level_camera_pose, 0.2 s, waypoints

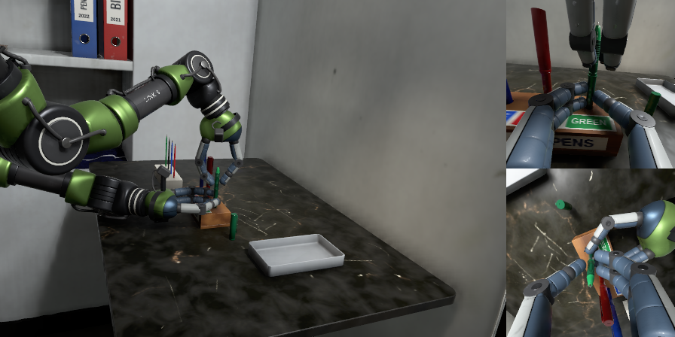R -54 290 870, 0 100 0, -99 0 -12, 11, tips 0 -15 146, 12 13 147, -12 14 147. L -61 348 876, 92 0 39, 39 1 -92, 4, tips 0 10 144, 12 -11 147, -12 -11 146. Base. Camera 1161, 3 29 96, 100 -9 0
R487572467500600500401500488011t500500500i500500500m500500500 L485587469592500539539501408004t500500500i500500500m500500500 B500500500

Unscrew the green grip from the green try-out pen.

R484573471500600500401500488010t500501500i500499500m500499499 L484589469592500539539500408000t500488495i500511495m500509496
